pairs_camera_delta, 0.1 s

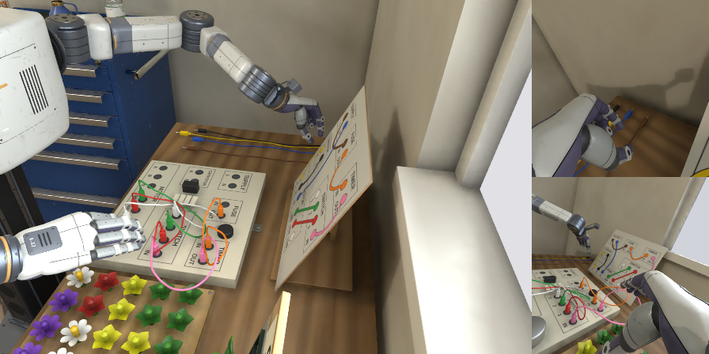R -260 109 639, 21 36 91, 84 -54 2, 96, tips 15 -12 123, 21 106 124, 4 106 125, -13 107 122, -28 104 102. L 132 -111 1081, 37 85 37, -68 52 -52, 14, tips 15 -27 124, 16 -67 125, 6 -44 74, -10 -40 66, -21 -39 60. Base. Camera 661, 2 -80 -60

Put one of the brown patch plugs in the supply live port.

R: position x=+0 y=+0 z=+0 rotation rx=+0.1 ry=+0.0 rz=+0.0 thumb thumb_x=+0 thumb_y=+0 thumb_z=+0 index index_x=+0 index_y=+0 index_z=+0 ring ring_x=+0 ring_y=+0 ring_z=+0 | L: position x=+32 y=+8 z=+20 rotation rx=-5.6 ry=-15.9 rz=-12.4 grip=-1 thumb thumb_x=+0 thumb_y=+0 thumb_z=+0 index index_x=+0 index_y=+0 index_z=+0 middle middle_x=+0 middle_y=+0 middle_z=-1 ring ring_x=+0 ring_y=+0 ring_z=+0 little little_x=+0 little_y=+0 little_z=+0 | base forward=+0 left=+0 turn_left=+0.0
